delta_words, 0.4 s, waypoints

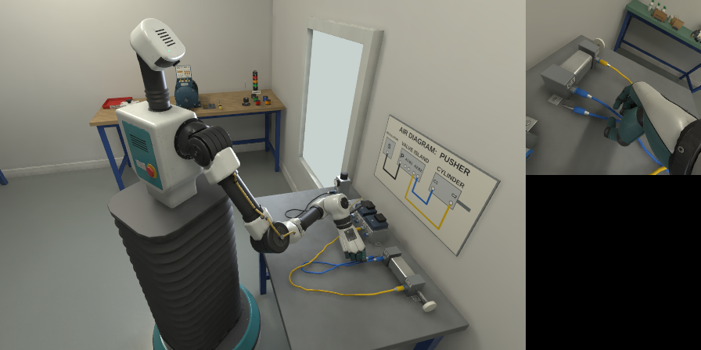R 356 841 709, 26 96 10, 22 4 -97, 8, tips 17 30 106, 18 63 108, 7 43 74, -10 40 66, -22 39 60. Base. Camera 892, 0 55 83, 100 1 0

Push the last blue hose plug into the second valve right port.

R left 18 down 7 away 4 tipnear 2 ccw 1 tipright 1 close 5t501504499i501496499m500500499r500500500l500500499 B500500500
